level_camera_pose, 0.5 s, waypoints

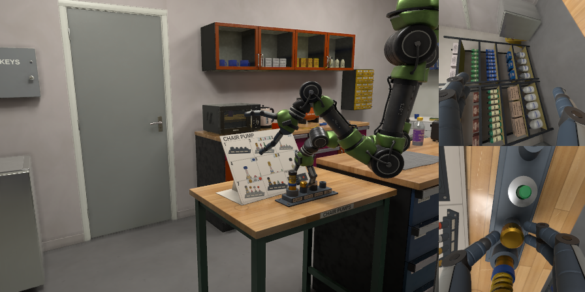R 388 460 1437, 2 100 -1, 73 -2 -68, 36, tips 0 -27 144, 12 26 146, -12 26 146. L 129 170 1139, -92 34 19, 33 94 -6, 126, tips 0 75 145, 12 -74 147, -12 -74 147. Base. Camera 537, 0 19 98, 100 2 0
R597615609502600499573498432036t500500500i500500500m500500500 L532542535408534519533594494126t500500500i500500500m500500500 B500500500

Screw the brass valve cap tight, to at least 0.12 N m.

R597615610501600500578499437025t500505501i500495500m500496500 L532543535
